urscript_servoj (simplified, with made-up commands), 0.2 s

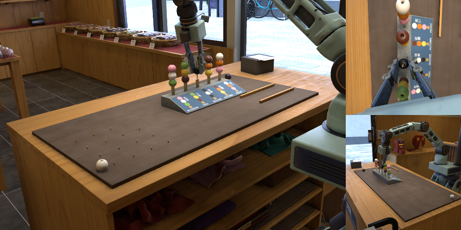R joints -1 45 -2 60 -13 70 77, 678 -68 131, 7 -25 -97, -96 -29 0, 26. Torso joints 300. Base. Camera -357 881 468, 73 -58 -35, -63 -77 -5
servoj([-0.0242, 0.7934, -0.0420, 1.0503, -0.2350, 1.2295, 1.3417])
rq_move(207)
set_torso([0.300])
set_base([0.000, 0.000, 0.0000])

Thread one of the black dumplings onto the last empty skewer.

servoj([-0.0257, 0.8016, -0.0445, 1.0743, -0.2350, 1.1963, 1.3491])
rq_move(216)
